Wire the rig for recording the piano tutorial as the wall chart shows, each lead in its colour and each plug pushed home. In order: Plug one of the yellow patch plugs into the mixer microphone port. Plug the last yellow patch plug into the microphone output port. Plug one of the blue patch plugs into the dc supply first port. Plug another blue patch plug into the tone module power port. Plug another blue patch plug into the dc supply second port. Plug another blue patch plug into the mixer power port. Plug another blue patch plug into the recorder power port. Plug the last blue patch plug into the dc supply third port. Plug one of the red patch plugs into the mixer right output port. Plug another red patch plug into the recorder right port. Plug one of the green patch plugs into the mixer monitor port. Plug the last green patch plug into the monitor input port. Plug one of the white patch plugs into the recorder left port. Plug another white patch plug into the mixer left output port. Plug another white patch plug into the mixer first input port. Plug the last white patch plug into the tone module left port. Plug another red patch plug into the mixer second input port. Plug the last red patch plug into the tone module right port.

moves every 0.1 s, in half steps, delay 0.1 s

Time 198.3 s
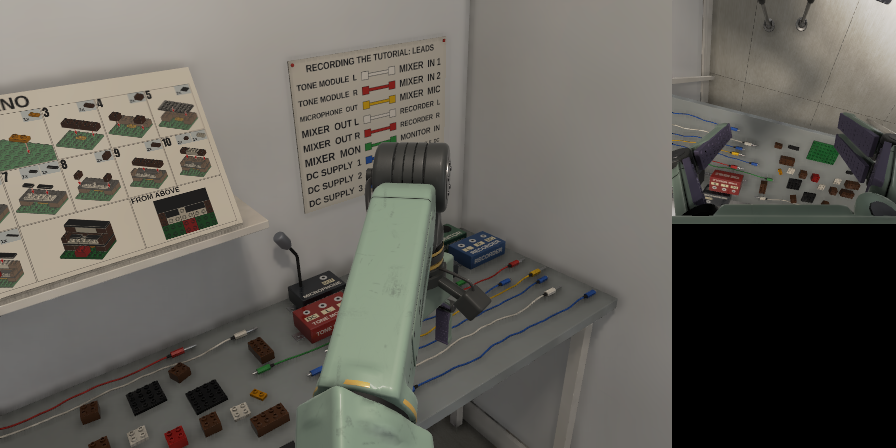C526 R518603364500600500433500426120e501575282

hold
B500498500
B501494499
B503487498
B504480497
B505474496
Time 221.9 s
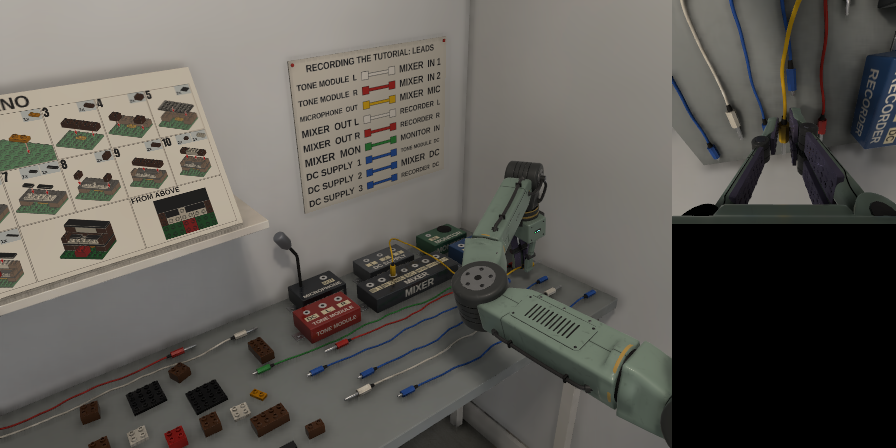C526 R606658514514598514459493591013e556622429

R430422501523506523500
R409442501529508529500
R397454502534508534500
R386460502538510540500
R382462502539510540500e431486421
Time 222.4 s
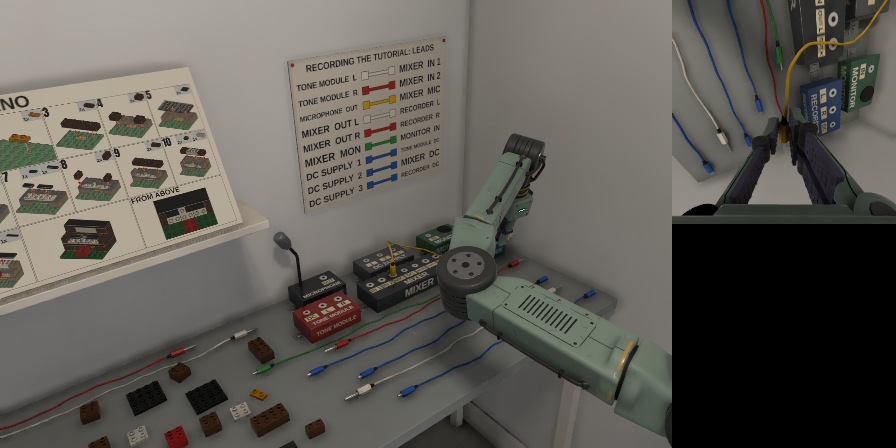C526 R588640515494593535469465588013e546611420

R380466502541510541500e434490416
R378468501539510540500
R374472501536512543500
R378478501529514545500
R376482500518516551500
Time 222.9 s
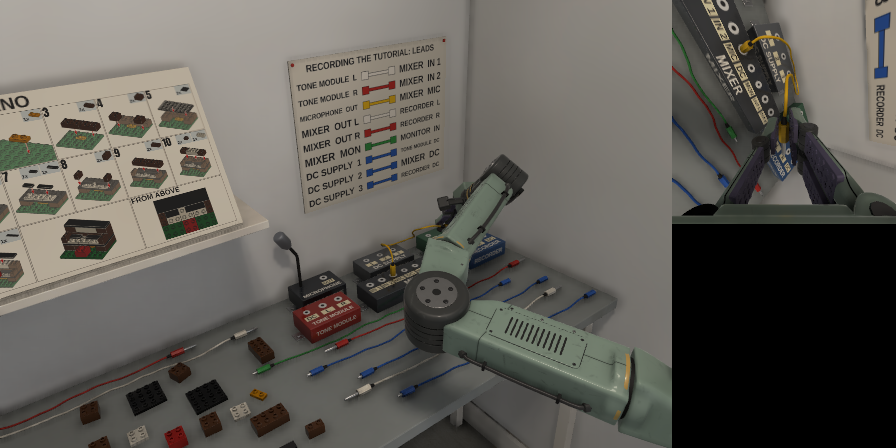C526 R556631515468568566497429571013e530610399

R377486498505518554500e474486437
R375490497496520561500e481472442
R375494497488520564500
R374500499485520565500
R374506499485520567500
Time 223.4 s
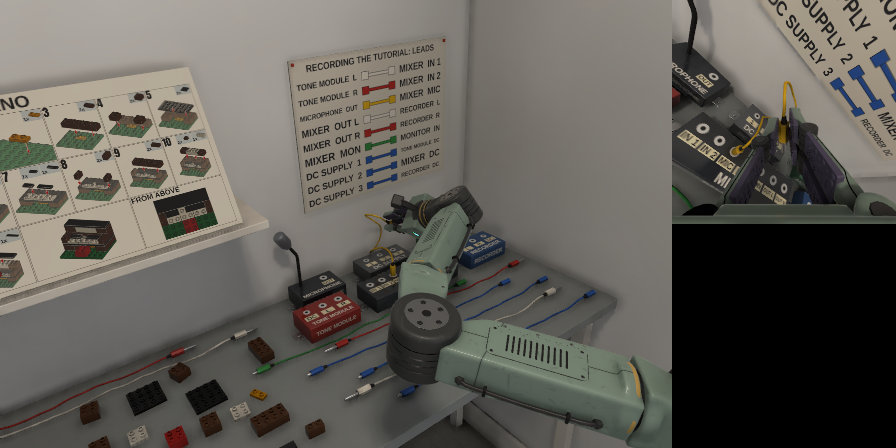C526 R523628515453544576545438564013e523607383

R382510498486520564500
R388514498488518560500
R400522499488516554500
R414536498489514547500
R436550497492510536500
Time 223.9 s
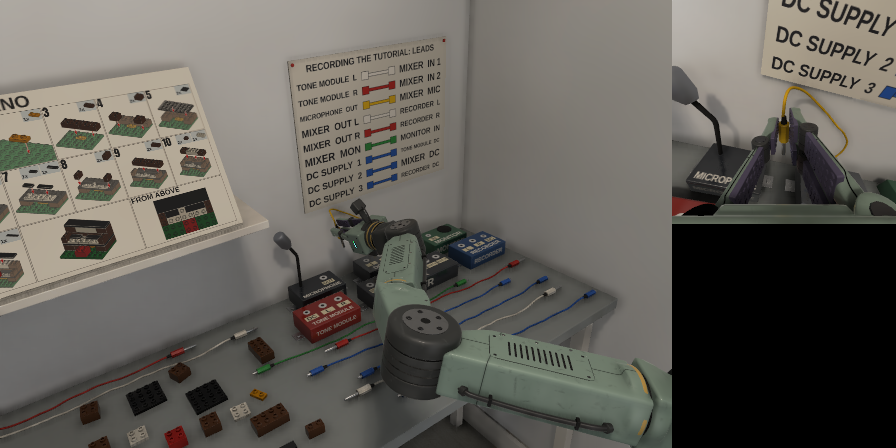C526 R493631515447525581580482558013e521606376

R462560497495506522500
R484560497
R496550498501500503500
R501532498
R500516500
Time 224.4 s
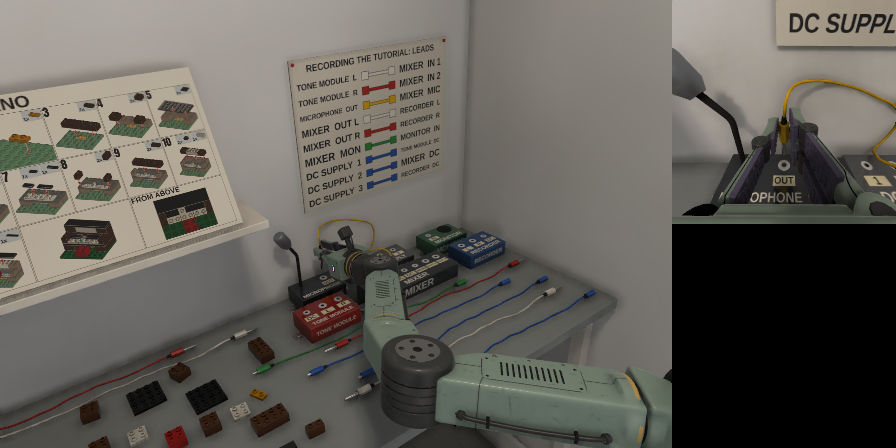C526 R483645514447518583584500554013e520618374

R500506500
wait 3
R500500500
hold
hold
R500502500
R500508500
